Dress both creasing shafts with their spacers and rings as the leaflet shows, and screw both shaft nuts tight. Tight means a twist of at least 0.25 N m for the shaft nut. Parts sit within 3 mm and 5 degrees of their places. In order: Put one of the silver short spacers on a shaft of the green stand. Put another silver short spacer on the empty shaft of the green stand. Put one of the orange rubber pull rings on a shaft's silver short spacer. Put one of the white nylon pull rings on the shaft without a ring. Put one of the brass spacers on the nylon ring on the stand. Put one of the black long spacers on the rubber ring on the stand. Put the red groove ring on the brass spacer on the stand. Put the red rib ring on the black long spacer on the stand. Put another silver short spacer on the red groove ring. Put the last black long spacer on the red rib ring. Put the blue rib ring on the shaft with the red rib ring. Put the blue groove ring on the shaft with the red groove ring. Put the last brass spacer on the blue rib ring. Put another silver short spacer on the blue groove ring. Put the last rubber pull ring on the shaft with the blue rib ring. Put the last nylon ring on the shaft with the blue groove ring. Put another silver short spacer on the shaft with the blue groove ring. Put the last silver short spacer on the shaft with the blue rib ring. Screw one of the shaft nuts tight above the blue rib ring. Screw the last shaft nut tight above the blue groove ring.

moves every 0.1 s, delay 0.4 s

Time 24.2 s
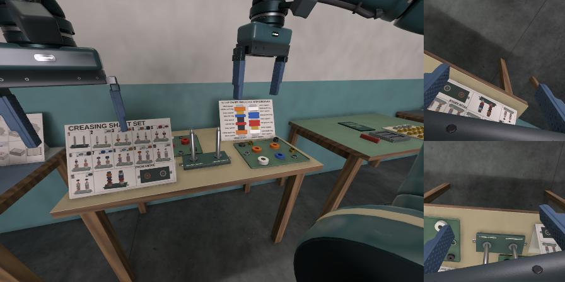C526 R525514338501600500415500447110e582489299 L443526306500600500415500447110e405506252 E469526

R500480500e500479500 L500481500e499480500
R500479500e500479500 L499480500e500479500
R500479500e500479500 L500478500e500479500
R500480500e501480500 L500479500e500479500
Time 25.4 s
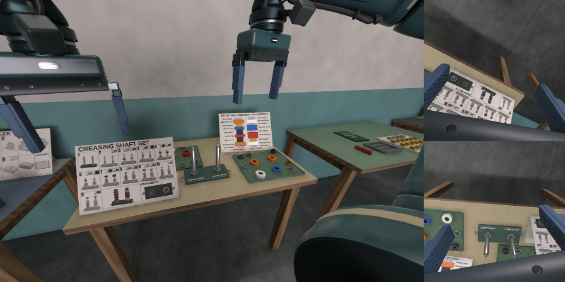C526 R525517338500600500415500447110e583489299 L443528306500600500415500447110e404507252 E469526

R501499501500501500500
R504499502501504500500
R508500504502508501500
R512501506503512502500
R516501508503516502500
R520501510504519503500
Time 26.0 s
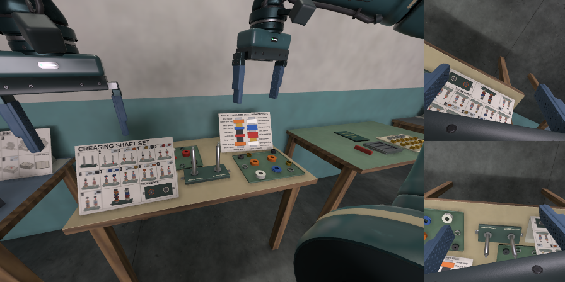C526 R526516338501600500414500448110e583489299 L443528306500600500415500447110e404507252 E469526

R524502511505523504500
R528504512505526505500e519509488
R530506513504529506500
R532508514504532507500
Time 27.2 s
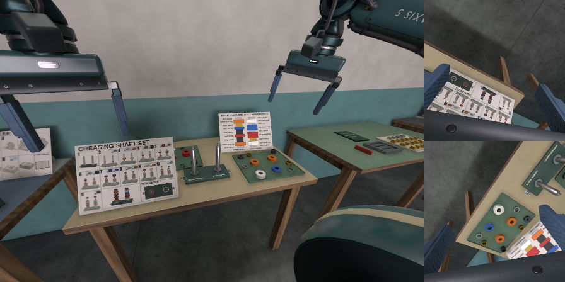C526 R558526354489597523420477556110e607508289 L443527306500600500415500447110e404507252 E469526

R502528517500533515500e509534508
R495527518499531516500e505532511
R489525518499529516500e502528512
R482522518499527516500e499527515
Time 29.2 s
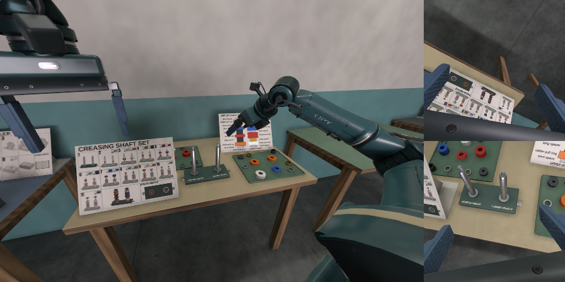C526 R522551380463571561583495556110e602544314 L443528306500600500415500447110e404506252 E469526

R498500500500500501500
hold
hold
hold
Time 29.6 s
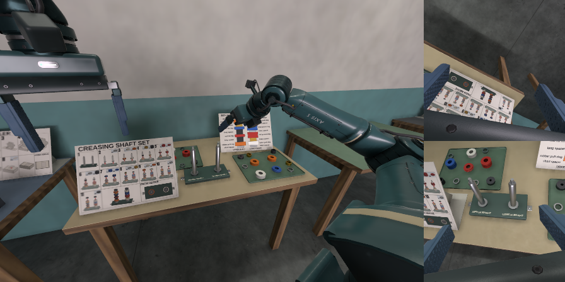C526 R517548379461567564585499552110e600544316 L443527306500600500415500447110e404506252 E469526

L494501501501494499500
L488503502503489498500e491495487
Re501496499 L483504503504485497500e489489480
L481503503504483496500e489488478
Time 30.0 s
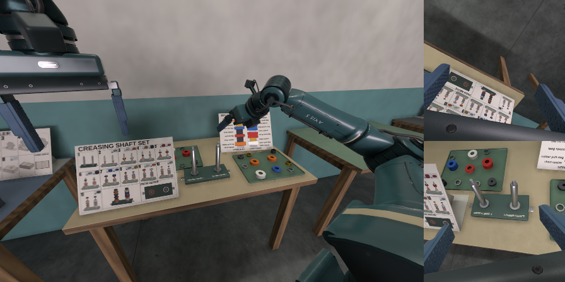C526 R517548379461567563585500553110e600544316 L443527306500600500415500447110e404506252 E469526

L481503503503482496500e490491480
L481504503503483496500e489497483
L481504503504482496500
L480504502504482496500
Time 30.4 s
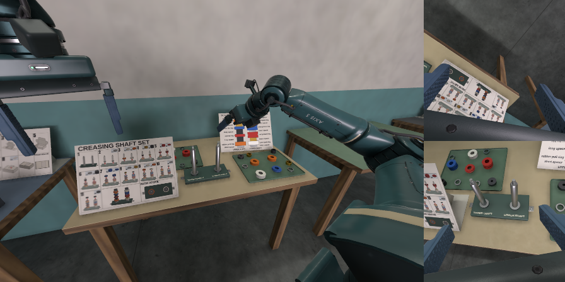C526 R517548379461567563585500553110e601542316 L438528307503600505426505433110e400503244 E469526

L480505501503482496500
L480505501503482496500
L481505501503483496500
L481505500503483496500
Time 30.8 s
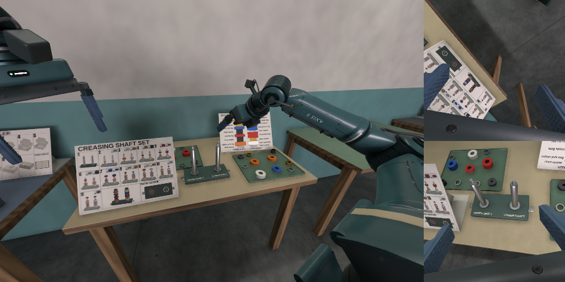C526 R517548379461567563585500553110e601543315 L430530308507599511447513416110e395503238 E469526

L480505499503482496500
L480505499503482496500
L480505499503483495500
L480505499503483495500
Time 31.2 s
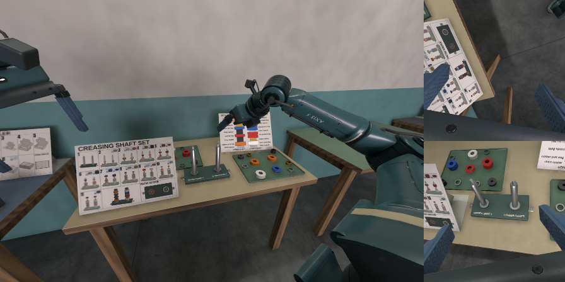C526 R517548379461567563585500553110e601543316 L421532308510598518472520406110e389505233 E469526

L480506498502482496500
L480505497502482496500
L480505497503483495500
L480506497503482495500
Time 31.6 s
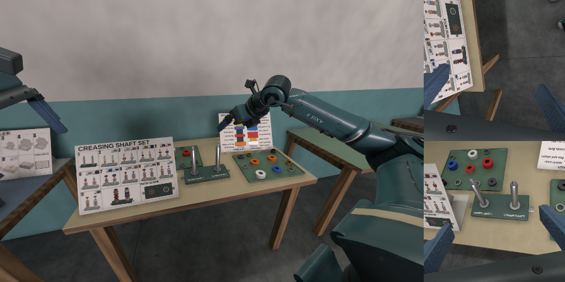C526 R517548379461567563585500553110e600543316 L412535308511596525499525403110e385508226 E469526

L480506496502482495500
L480505495502483495500
L480505495503483496500
L479506495503482496500
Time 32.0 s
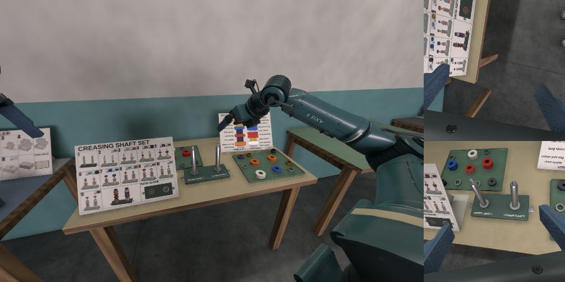C526 R517548379461567563585500553110e600543316 L404537307510594532527528408110e381511220 E469526

L480506494503482495500
L480505493503483495500
L480505492502483495500
L480505492502482496500
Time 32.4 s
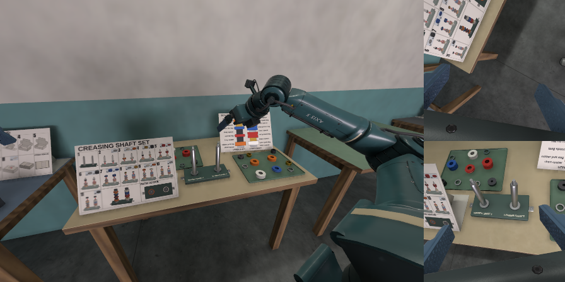C526 R517548379461567563585500553110e601543316 L395539304507592537552529420110e378514214 E469526

L480505492503482496500
L480505491503483495500
L480505491503483495500e498504483
L480505490504483496500
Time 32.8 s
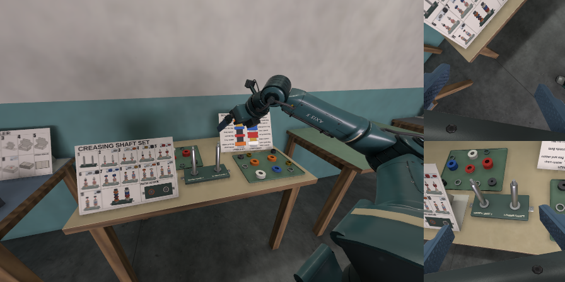C526 R517548379461567563585500553110e601543316 L386542301503591542574526438110e376517207 E469526

L481504489504483496500
L480505488503482495500
L480504489503482495500
L481504488504483496500
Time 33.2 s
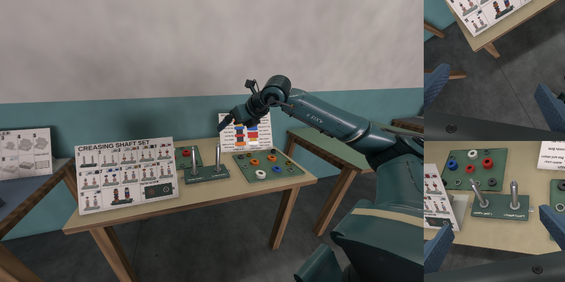C526 R517548379461567563585500553110e601543316 L377544298498588547589523461110e375520200 E469526

L481504487504483496500
L481504486504483496500
L481503486505482496500
L482503485505482496500
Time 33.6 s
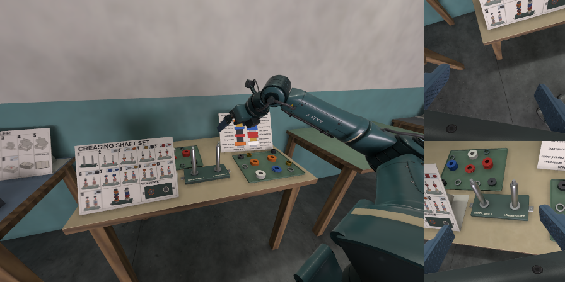C526 R517548379461567563585500553110e601543316 L369546292491586550598518487110e374523193 E469526

L482503484505483496500
L482503484505483496500
L483502484505483497500
L483501484505484497500
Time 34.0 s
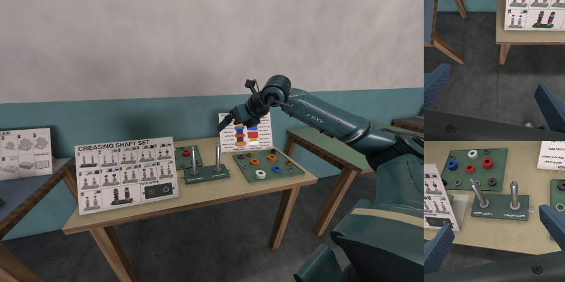C526 R517548379461567563585500553110e601543316 L361548286482583553598512515110e374527186 E469526

L486501486504486497500
L489501488503488498500
L494500493502493499500
hold
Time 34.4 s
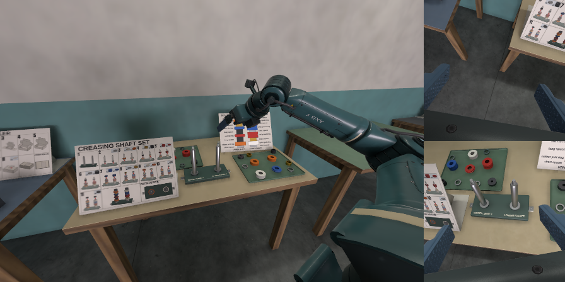C526 R517548379461567563585500553110e601543316 L353549279473580553592504540110e374532179 E469526

hold
hold
B502499499
B507497497
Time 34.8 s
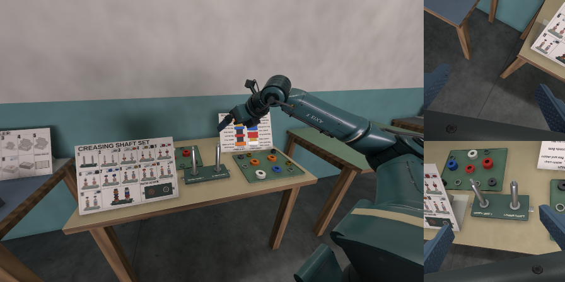C526 R517548379461567563585500553110e601543316 L349549275468579552585500553110e375534177 E469526

B514493494
B522489491
B530485489
B537482486
B543479483
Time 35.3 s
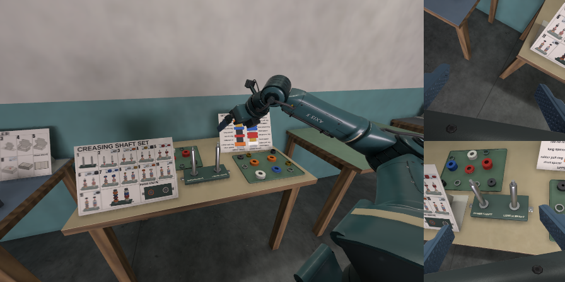C526 R517548379461567563585500553110e601543317 L349549275468579553585500553110e375533179 E469526

B549476481
B553473479
B556471477
B559470476
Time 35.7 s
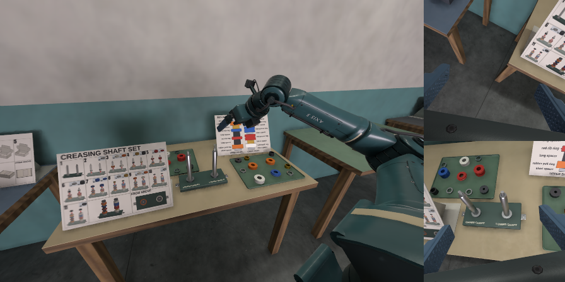C526 R517548379461567563585500553110e601543318 L349549275468579553585500553110e374533181 E469526

B561469476
B563468475
B563468475
B562469476
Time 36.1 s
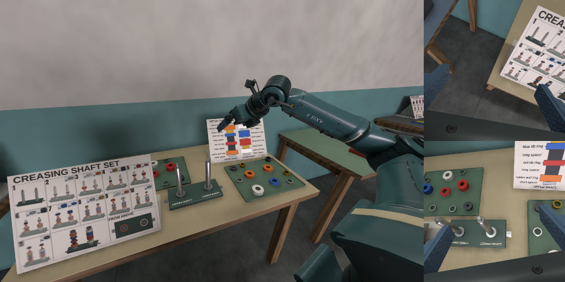C526 R517548379461567563585500553110e601543318 L349549275468579552585500553110e374533182 E469526

B560470476
B557471477
B554473478
L500500500 B549475481
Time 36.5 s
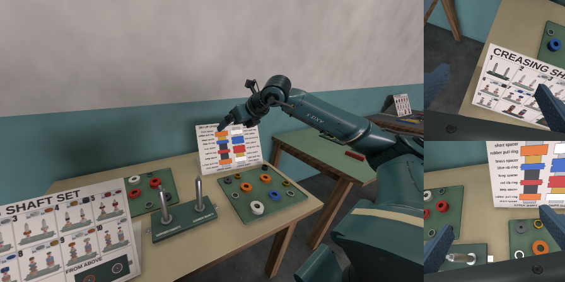C526 R517548379461567563585500553110e601542318 L349549275468579552585500553110e374533182 E469526

B544478483
B538481485
B531485487
B525488490
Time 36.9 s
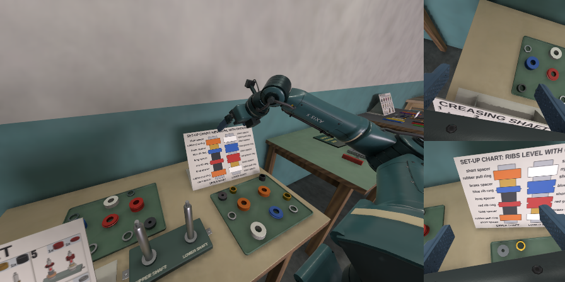C526 R517549379461567563585500553110e601542317 L349549275468579552585500553110e374533180 E469526

B517492493
B509495496
hold
hold
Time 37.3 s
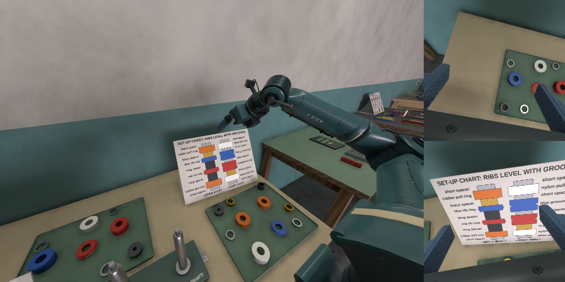C526 R517549379461567563585500553110e601542316 L349549275468579552585500553110e375533178 E469526

hold
hold
hold
hold
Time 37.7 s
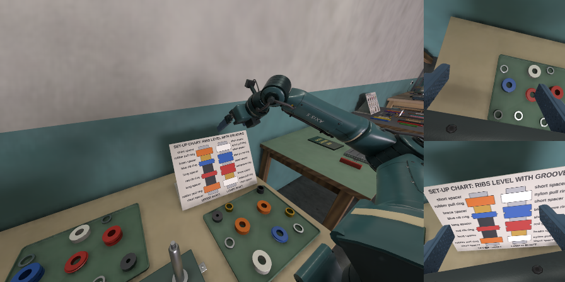C526 R517548379461567563585500553110e600542315 L349549275468579552585500553110e375533177 E469526

hold
E501501
E517508
E545522
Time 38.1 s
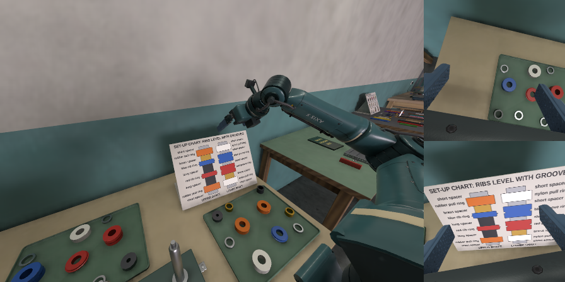C526 R517548379461567563585500553110e600543316 L349549275468579552585500553110e375533177 E469526

E578537
E599548
E601548
E580539
hold
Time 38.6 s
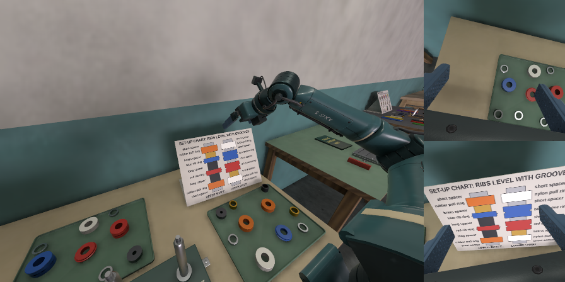C529 R532547377467567567590500544110e609541305 L355548290473579555590500544110e370532190 E475529

hold
hold
hold
hold
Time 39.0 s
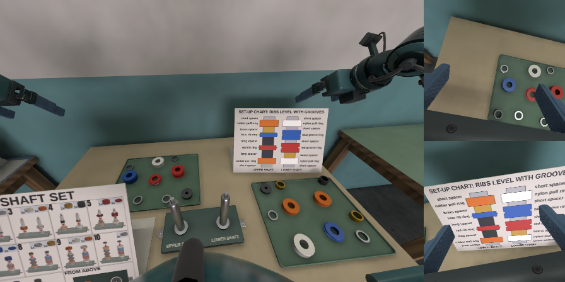C540 R588543354496567574600500505110e631537258 L390544343497579561600500505110e366528244 E497540

hold
hold
R496489497500495500460
R492478494499489500460
R488473491498485500460
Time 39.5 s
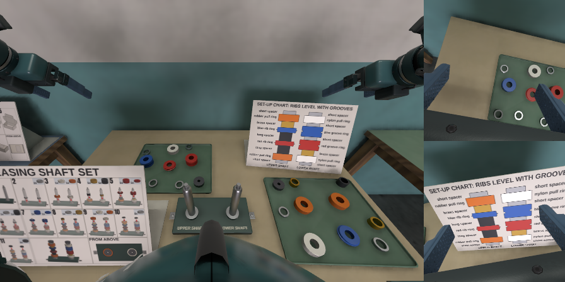C541 R593542350499567574600500501110e632537252 L395543348499579562600500501110e367528250 E500541

R485473489498483500460
R482478487498482500460
R481484485498481499468
R482495484497482499500
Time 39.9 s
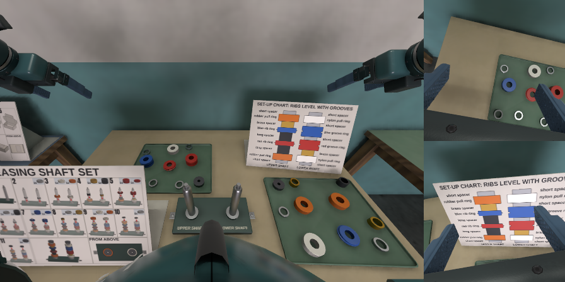C541 R590535348489568573599500515089e632535253 L395543348499579562600500501110e367528250 E500541

R482505484497482499500
R484515485498482499500
R486520486498482499500
R488524487498482498500
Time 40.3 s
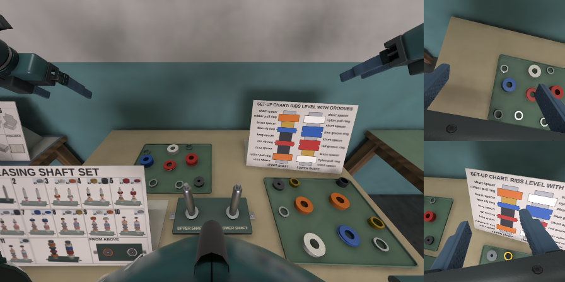C541 R582528342471571565591500541053e631534255 L395543348499579562600500501110e367528250 E500541

R489526489498482498500
R490527489498482499500
R490528489498482499500
R491530489499482498500
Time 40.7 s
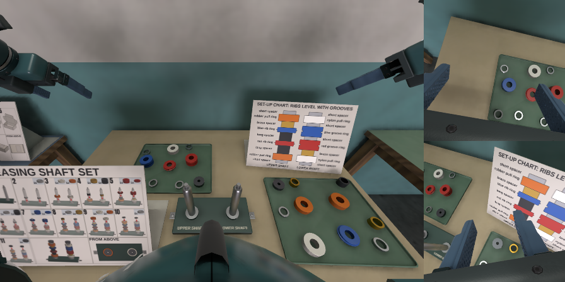C541 R576536335457573552577499564048e632536251 L395543348499579562600500501110e367528250 E500541

R492530489499482499500
R492532488499482499500
R493533488500482500500
R493535488500482500500
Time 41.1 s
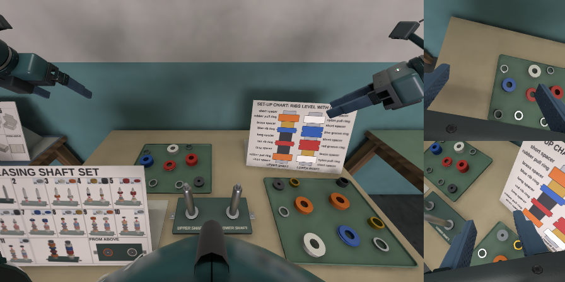C541 R572549330446576537556500583048e633538249 L395543348499579562600500501110e367528250 E500541

R493536487500482501500
R493538486501481502500
R494541485501482502500
R495543483500482502500
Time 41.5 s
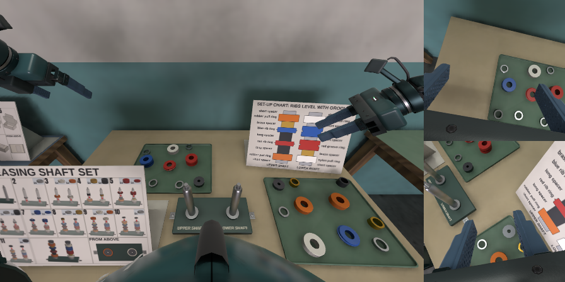C541 R569563325438576521532500595048e633540248 L395543348499579562600500501110e367528250 E500541

R495545482500482503500
R496547481500482504500
R497549479500483504500e498508509
R498548480500484503500e497508511
